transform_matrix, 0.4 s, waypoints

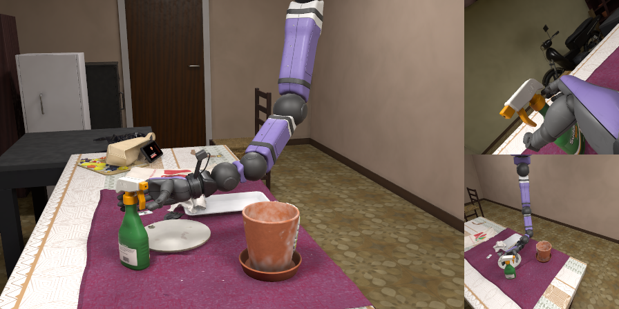R 599 -107 164, 98 8 -20, 8 -100 -1, 85, tips 15 -2 122, 21 97 121, 4 98 123, -12 98 120, -28 96 101. Base. Camera 1233 679 536, -76 -60 -25, -62 79 -1
matrix: 0.198 0.076 0.977 0.599 0.004 -0.997 0.077 -0.107 0.980 -0.012 -0.197 0.164; gripper: 0.085; thumb: 0.015 -0.002 0.122; index: 0.021 0.097 0.121; middle: 0.004 0.098 0.123; ring: -0.012 0.098 0.120; little: -0.028 0.096 0.101
base: 0.000 0.000 0.000

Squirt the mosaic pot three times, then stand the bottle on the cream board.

matrix: 0.199 0.076 0.977 0.603 0.004 -0.997 0.077 -0.106 0.980 -0.012 -0.199 0.164; gripper: 0.077; thumb: 0.015 0.002 0.122; index: 0.021 0.093 0.122; middle: 0.004 0.095 0.123; ring: -0.012 0.093 0.120; little: -0.028 0.093 0.103
